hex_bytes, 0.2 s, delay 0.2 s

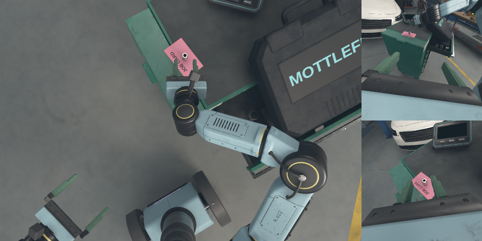R 15 835 239, -1 52 85, 100 0 1, 45. L -242 759 -137, 66 35 66, 69 7 -72, 110. Camera 1951, 0 100 8, 100 0 0

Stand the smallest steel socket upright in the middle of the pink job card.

done
